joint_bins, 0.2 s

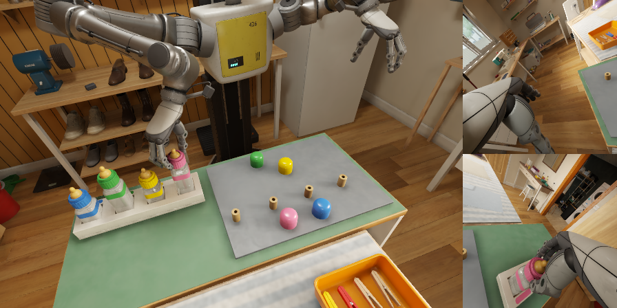R joints 112 88 -114 116 -108 83 -69, 523 -421 1000, 1 2 -100, 46 -89 -1, 38, tips 14 23 134, 27 78 136, 7 77 135, -11 46 60. L joints 80 77 -57 143 72 -98 98, 531 242 1096, 0 0 -100, -96 -29 0, 104, tips 9 10 133, 25 -112 135, 7 -113 135, -11 -113 131. Torso joints 665. Base. Camera 1024 -445 1413, -70 26 -66, 42 90 -9

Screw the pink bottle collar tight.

122 106 129 103 157 160 188 58 128 128 128 128 128 128 128 127 127 128 128 128 128 128 128 128 128 128 128 255 128 128 128 128 128 128 128 128 128 128 128 128 128 128 128 128
